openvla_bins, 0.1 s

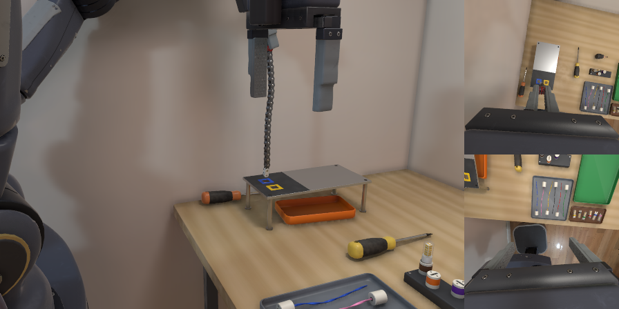R 65 -73 481, 0 96 28, 51 24 -82, 110. L 81 -238 863, 29 88 38, 43 23 -87, 11. Camera 410, -1 -96 -28

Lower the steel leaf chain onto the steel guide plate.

128 128 128 128 128 128 255 128 129 130 127 126 127 0
